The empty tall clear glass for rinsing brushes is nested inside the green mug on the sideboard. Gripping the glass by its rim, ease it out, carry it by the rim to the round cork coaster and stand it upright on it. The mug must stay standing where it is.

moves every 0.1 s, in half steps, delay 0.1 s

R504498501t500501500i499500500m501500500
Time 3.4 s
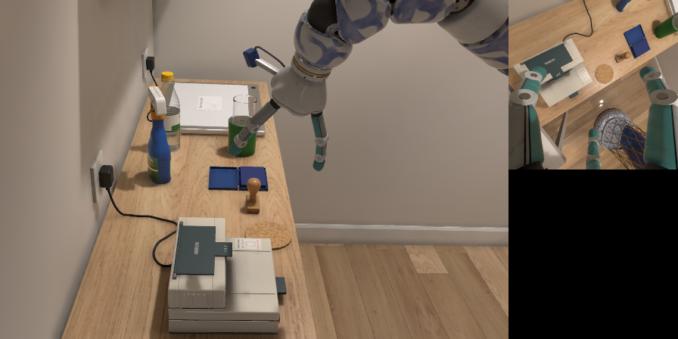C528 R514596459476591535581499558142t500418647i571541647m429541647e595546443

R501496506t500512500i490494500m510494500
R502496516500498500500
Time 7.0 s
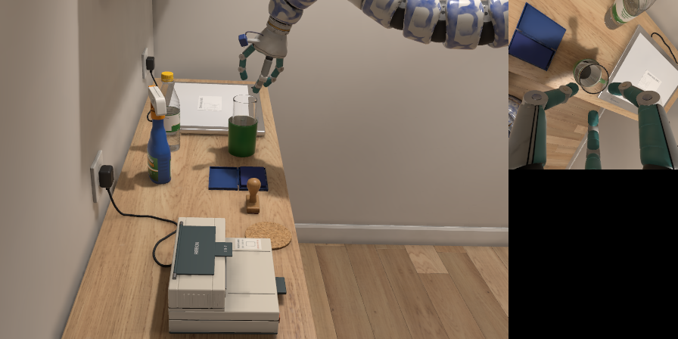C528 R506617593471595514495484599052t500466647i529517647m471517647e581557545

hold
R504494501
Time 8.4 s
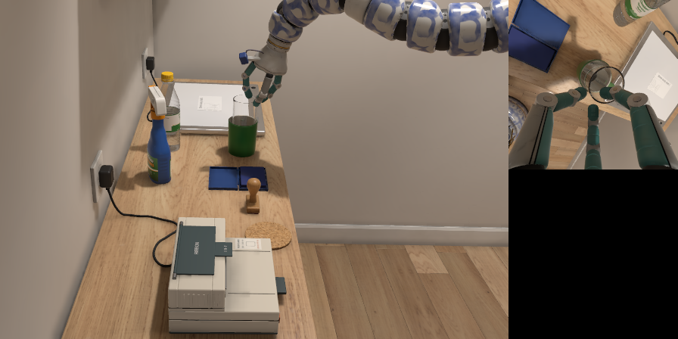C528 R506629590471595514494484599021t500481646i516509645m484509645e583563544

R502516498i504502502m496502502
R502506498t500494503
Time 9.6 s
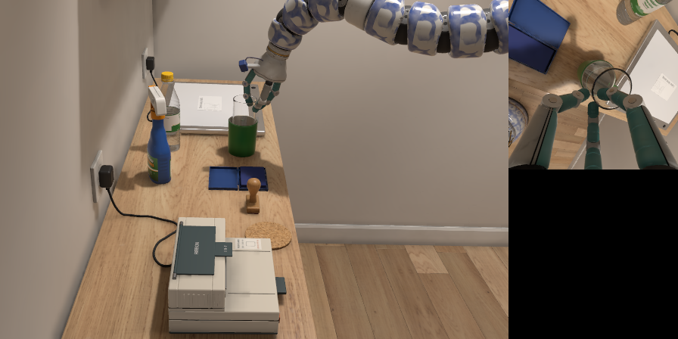C528 R506632590471595514494484599013t500486647i513507647m487507647e584565544

Rt500505500i495497500m501500500
Rt500505500i495497500
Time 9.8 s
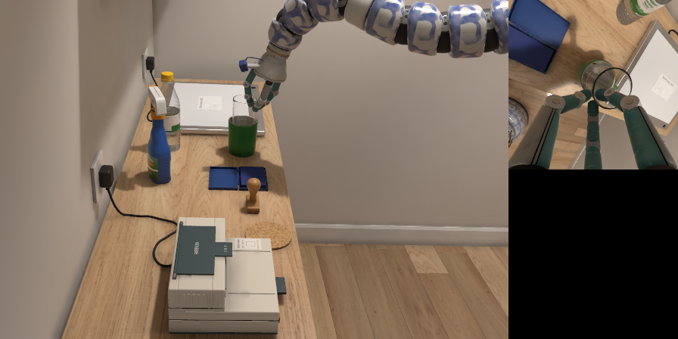C528 R506632590471595514494484599008t500489647i510506647m489506647e584565544

Rt500503499i496498498m505497498
Rt500507495i490494493m512493493
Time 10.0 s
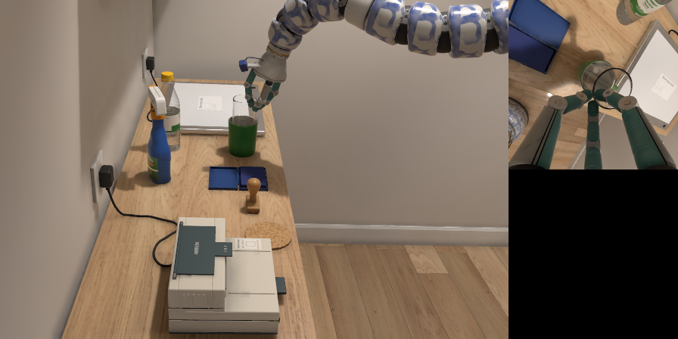C528 R506632590471595514494484599006t500490648i509506648m489507647e584565544

Rt500507495i489493492m513493493
Rt500508495i488492491m512494493
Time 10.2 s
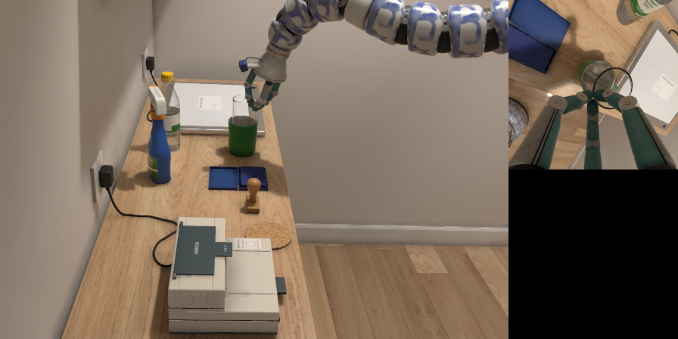C528 R506632590471595514494484599003t500491646i509506647m492503646e583565544

R502494500t500508496i487491491m511498495
R502490500
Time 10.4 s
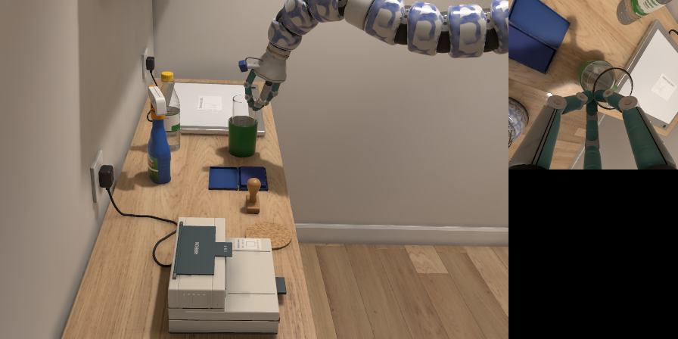C528 R506632590471595514494484599002t500491646i508505647m492502645e583565544

R502480500
R502468498m511499495
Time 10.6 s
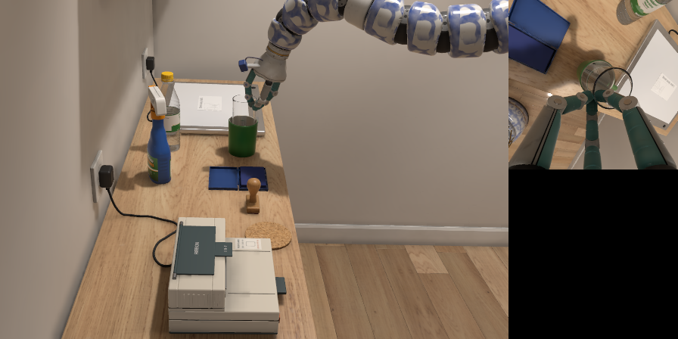C528 R506632590471595514494484599002t500492646i508505647m492502645e583565544

R502454498
R502440498t500508495i486490490
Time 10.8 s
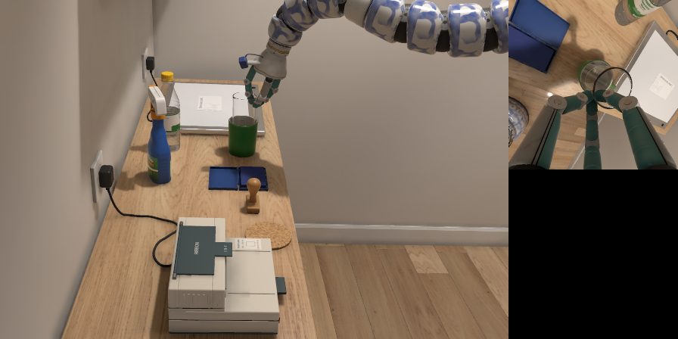C528 R506629590471595514494484599002t500492646i508505647m492502645e583564544

R502428498t500510495i485489489m513499494
R502416500t500511494i483488487m515498492
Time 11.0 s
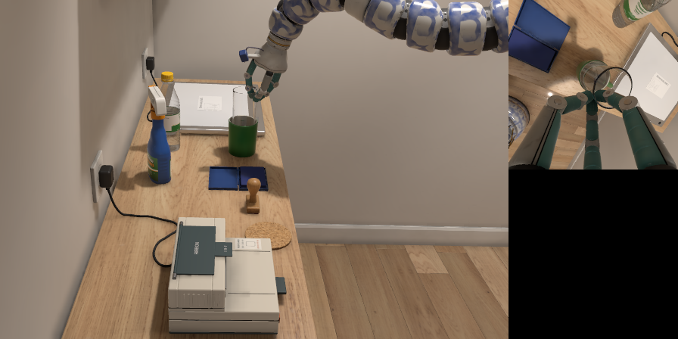C528 R506625590471595514494484599001t500492646i508505647m492502645e583562543

R504412501i482487487m516498492
R504414501
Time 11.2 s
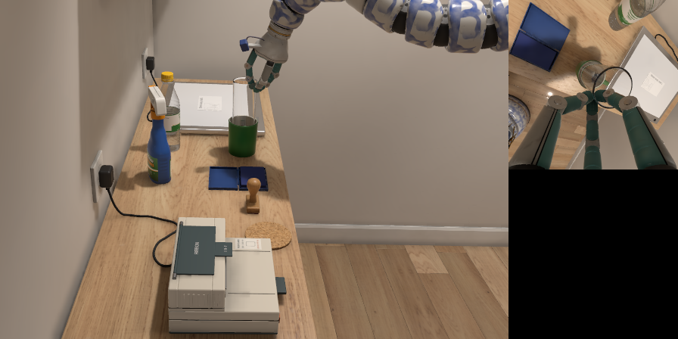C528 R506618590471595514494484599001t500492645i509505647m493502645e582559542

R504426499t500511494
R503444496500498500500e495460503
